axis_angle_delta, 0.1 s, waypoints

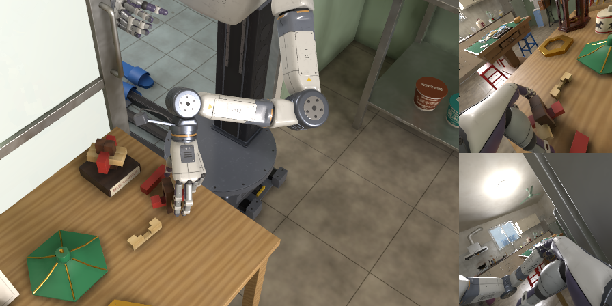R 321 -2 280, -29 94 -15, 86 33 39, 96, tips 15 -12 123, 21 106 124, 4 106 125, -13 107 122, -28 104 102. L 596 270 53, 18 -13 -97, -58 -82 0, 96, tips 15 12 123, 23 -105 125, 6 -106 125, -10 -40 66, -21 -39 60. Camera 1147 766 1089, -54 -34 -77, -58 82 5

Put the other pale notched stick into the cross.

left position: 0.0 0.0 0.9; rotation: 0.26 -0.94 0.23 0.6; thumb: 0.0 0.0 0.0; index: 0.0 -0.2 0.0; middle: 0.0 0.0 0.0; ring: 0.0 0.0 0.0; little: 0.0 0.0 -0.1
